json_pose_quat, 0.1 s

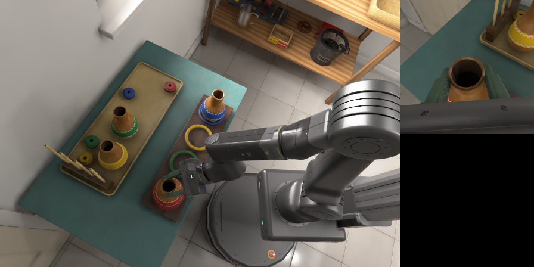R 526 -25 176, 76 20 -62, 26 -97 0, 47. Base. Camera 524 130 991, -11 -39 -91, -99 -1 13
{"arm": {"position": [0.526, -0.025, 0.176], "rotation": [0.057, -0.891, -0.116, -0.435], "gripper": 0.047}, "base": [0.000, 0.000, 0.000]}

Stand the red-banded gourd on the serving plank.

{"arm": {"position": [0.526, -0.025, 0.171], "gripper": 0.037}, "base": [0.000, 0.000, -0.001]}
